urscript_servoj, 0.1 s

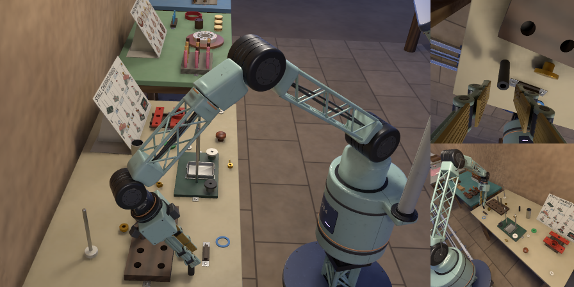R joints -14 50 84 7 76 11, 730 217 93, -51 0 -86, -1 -100 0, 44. Torso joints 26. Base. Camera 932 1166 1185, -22 -79 -57, -97 24 4
servoj([-0.2425, 0.8718, 1.4625, 0.1299, 1.3264, 0.1840])
rq_move(191)
set_torso([0.026])
set_base([0.000, 0.000, 0.0000])

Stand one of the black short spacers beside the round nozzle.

servoj([-0.2428, 0.8903, 1.4758, 0.1308, 1.2867, 0.1804])
set_base([0.000, 0.000, -0.0001])
